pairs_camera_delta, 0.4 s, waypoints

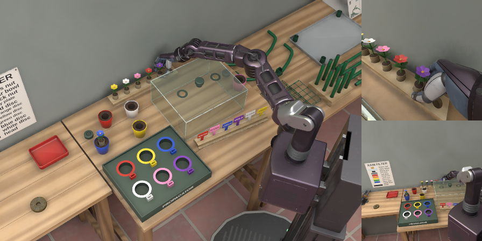R -87 -202 1984, -37 79 49, -70 -58 41, 22, tips 12 15 105, 12 63 105, 6 37 62, -9 34 55, -18 33 50. Base. Camera 1511, 3 -60 -80

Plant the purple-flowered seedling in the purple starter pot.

position x=+0 y=+0 z=+0 grip=-9 thumb thumb_x=+0 thumb_y=+6 thumb_z=+0 index index_x=+0 index_y=-5 index_z=+0 middle middle_x=+0 middle_y=+0 middle_z=+0 ring ring_x=+0 ring_y=+0 ring_z=-1 little little_x=+0 little_y=+0 little_z=+0 | base forward=+0 left=+0 turn_left=+0.0
